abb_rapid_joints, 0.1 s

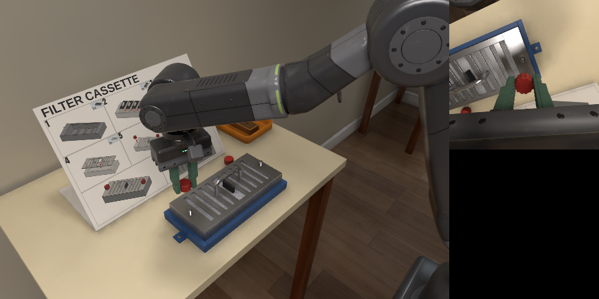R joints -27 40 67 0 73 -134, 595 204 981, 0 0 -100, 32 95 0, 26. Torso joints 414. Base. Camera 155 560 1496, 54 -59 -60, -74 -67 0
MoveAbsJ [-27.5,39.7,67.0,-0.2,73.1,-134.1], vmax, fine, tool0;
g_MoveTo 25.8;
Set_torso [413.6];
Set_base [0.0,0.0,0.0];

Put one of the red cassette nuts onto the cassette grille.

MoveAbsJ [-28.0,38.6,68.3,0.1,73.1,-152.9], vmax, fine, tool0;
g_MoveTo 15.1;
Set_base [-0.2,0.2,0.0];
